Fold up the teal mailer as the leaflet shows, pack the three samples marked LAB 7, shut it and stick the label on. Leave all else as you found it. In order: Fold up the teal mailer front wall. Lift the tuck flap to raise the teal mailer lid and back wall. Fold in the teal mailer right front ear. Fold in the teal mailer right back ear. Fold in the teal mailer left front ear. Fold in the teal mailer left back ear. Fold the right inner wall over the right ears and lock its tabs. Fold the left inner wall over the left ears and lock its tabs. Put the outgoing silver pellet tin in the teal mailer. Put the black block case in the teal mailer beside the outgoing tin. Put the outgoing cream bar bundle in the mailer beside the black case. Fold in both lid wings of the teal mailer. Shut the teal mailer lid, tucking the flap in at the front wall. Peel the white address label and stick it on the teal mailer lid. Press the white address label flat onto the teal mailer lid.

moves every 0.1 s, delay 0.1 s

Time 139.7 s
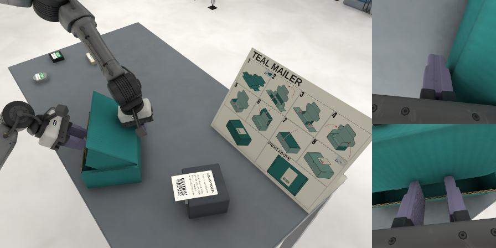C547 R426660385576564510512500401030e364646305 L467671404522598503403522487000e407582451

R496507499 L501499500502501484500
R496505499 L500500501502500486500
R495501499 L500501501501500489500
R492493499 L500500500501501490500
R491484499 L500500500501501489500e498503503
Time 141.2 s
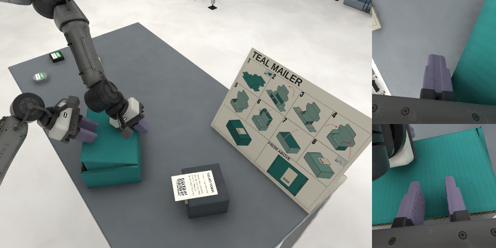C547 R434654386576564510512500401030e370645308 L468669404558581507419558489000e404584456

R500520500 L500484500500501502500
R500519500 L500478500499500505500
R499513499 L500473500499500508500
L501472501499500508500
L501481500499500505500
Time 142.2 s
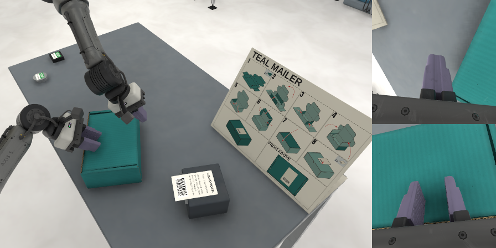C547 R434663386577564510512500401030e369646307 L468655404548587506413549489000e406573459

hold
R502495496498499500496 L495497495500500504500
R505478491495498499500 L486491487499500512500
R512465481490496494500 L479485479497500520500e508483490
R520467468482493490500e526492474 L477482476496500526500
R526477459474490486500e532487462 L476482475496500526500
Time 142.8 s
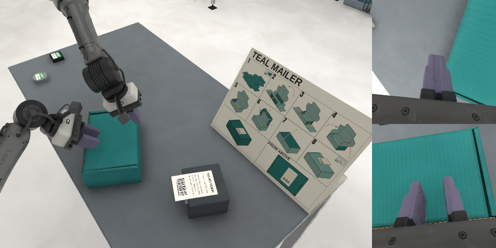C547 R436655382578562508516492402026e372645304 L462652400534594504407534488000e408569457

R530487456470488484500e531484456 L476483476497500523500
R531496459470487483500e528482456 L482487483498500516500
R531501462469487482500e525480458 L491494492499500508500
R532505465469487482500e522478462
R532509468469488483500e519478467
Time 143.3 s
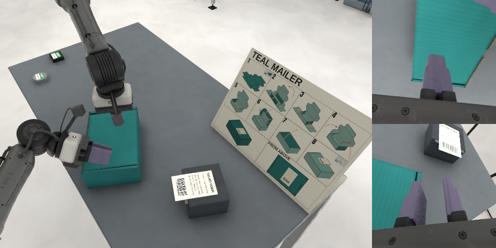C547 R452649360593538499525438425026e387636282 L453645390501600500401501487000e411566452

R532515470469488483500e517479473
R533520474469487483500
R534526482471487484500 L500500500
R535532493473489485500
R536530502478491489500
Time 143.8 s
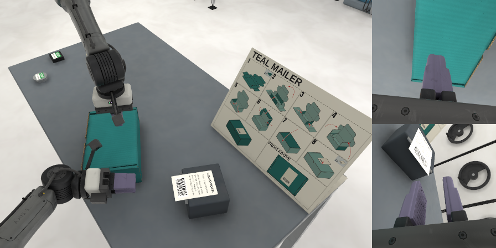C547 R470658346599509509510403477026e396626270 L453645390500600500401500487000e411566452

R536520509487495494500
R529510508494498497500
R514504505
hold
hold
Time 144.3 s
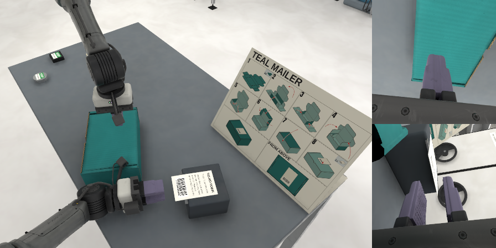C547 R485667348599499517499400500026e403626280 L453644390501600500401501487000e411566452

hold
R510500502e507497505
R520500504501500501487
R523498505
R518499504500500500474
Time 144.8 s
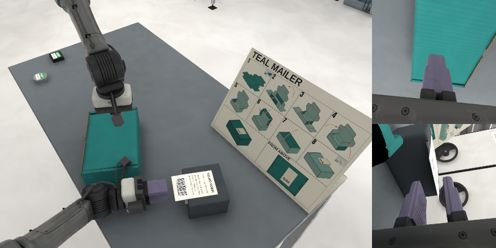C547 R489667349599500517500400500026e406625282 L453645390500600500401500487000e411566452

R510501502
R506501500
hold
hold
hold
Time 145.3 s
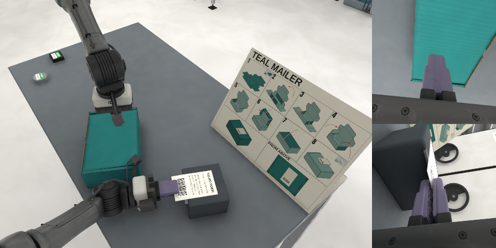C547 R495667350599500517500400500001e408624286 L453645390501600500401501487000e411566452

hold
R499484500
R497467499
R490458497e502487471
R484459495
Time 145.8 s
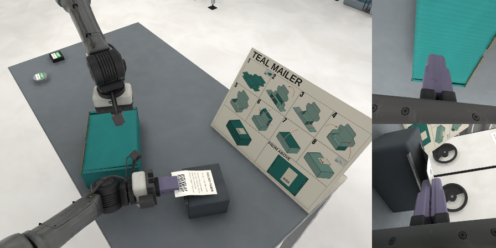C547 R494660350599500517500400500000e408623282 L453645390501600500401501487000e411566452

R476464499
R467473504500501500500
R459482510
R458489516e490508499
R459494520e491510506
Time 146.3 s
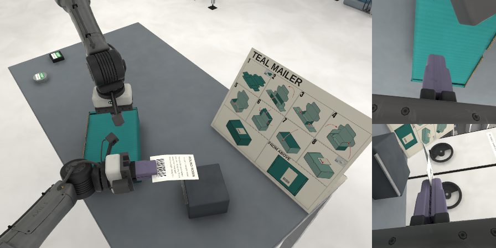C547 R480644351599501516501400500000e405620270 L453645390500600500401500487000e411566452

R460497523500501499500e490513512
R460499525e489516517
R461502527500501500500e488517519
R463504528e488517523
R464505529e487517525
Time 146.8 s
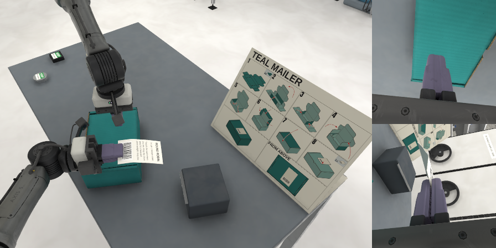C547 R458642363599500515500400500000e399627277 L453645390500600500401500487000e411566452

R465508530500501500500e486517528
R467511531e485516530
R469514532e485515532
R473518530e485513532
R478522525e486511528
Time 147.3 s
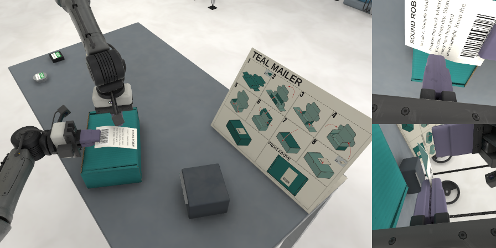C547 R440647379599500514500400500000e392636292 L453645390500600500401500487000e411566452

R485523519e488508522
R493515510500500500500e493504513
Re498501505
hold
hold
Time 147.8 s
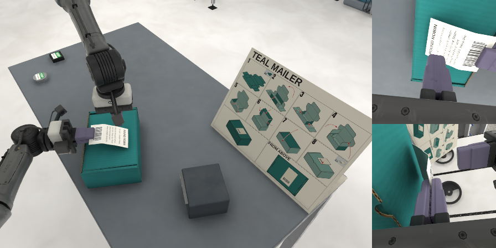C547 R433656388599500513500400500000e387640301 L453645390501600500401501487000e411566452

R500504500 L500511501500500501500
R501509500500501500500 L501523501
R501512499 L500530501
R500512500 L500531501
R500510500 L500530500
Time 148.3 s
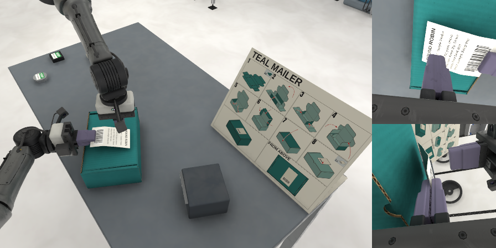C547 R433659387599500512500400500000e386640302 L453652390500600500401500488000e410571450

R500508500 L500526499
L500520500
L500515500
L500509500
L500505500
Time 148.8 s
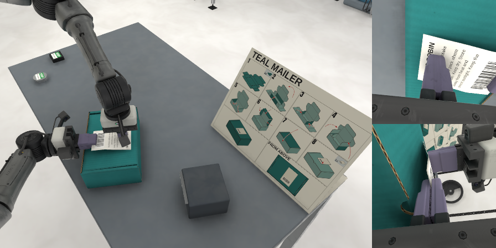C547 R433662387599500513500400500000e385640303 L453665390500600500401500487000e409580447

R500500500
hold
hold
hold
hold
R500499500500500500510
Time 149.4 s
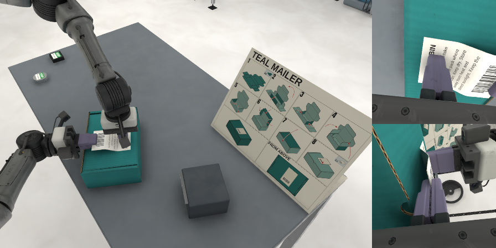C547 R433662387599500512500400500000e386640303 L453666390500600500401500487000e409580447

R499498500500500500508
R499497500
R498498500
R494499499
R489499498
